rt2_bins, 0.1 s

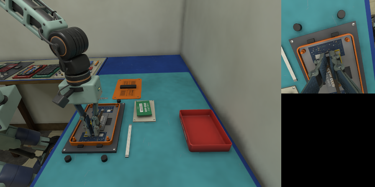R 420 -325 35, 0 -1 -100, -92 40 -1, 9. Base. Camera 435 -750 400, 30 80 -52, 93 -38 -4

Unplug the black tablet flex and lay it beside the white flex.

0 128 128 133 128 128 128 255 128 128 128
